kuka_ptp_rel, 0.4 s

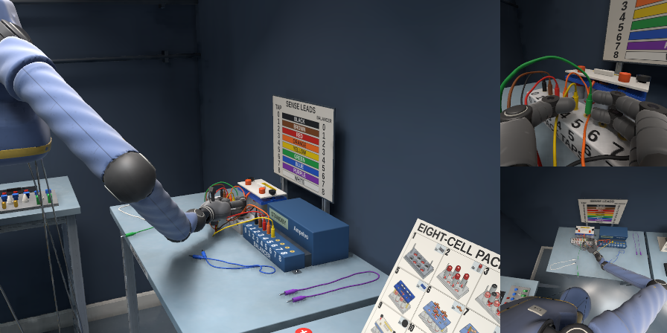R joints 40 53 -93 100 38 2 144, 770 -156 83, 78 62 -6, 62 -78 0, 24, tips 0 -24 158, 15 22 160, -15 23 160. Torso joints 931. Base. Camera 88 -1854 690, 39 89 -25, 91 -41 -2

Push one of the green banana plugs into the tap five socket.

PTP_REL {A1 0.17, A2 -0.56, A3 -1.10, A4 -0.27, A5 0.97, A6 -0.21, A7 -0.18}
GRIP(22.6)
SET_middle({middle_x 0.0, middle_y -1.0, middle_z 0.7})
SET_torso({t1 -1.1})
